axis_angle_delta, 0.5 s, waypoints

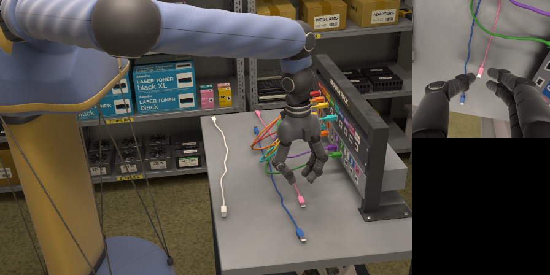R 802 -272 86, 5 -2 -100, 85 52 3, 23, tips 0 -23 176, 15 22 178, -15 22 178. Base. Camera 882 -1335 802, -26 83 -49, 96 25 -7

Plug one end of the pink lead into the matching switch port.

position: 0.1 0.1 -4.1; rotation: -0.01 0.11 -0.99 15.6; gripper: 2.3; thumb: 0.0 -0.1 0.0; index: 0.0 0.1 0.0; middle: 0.0 0.0 0.0
base: 0.0 0.0 0.0
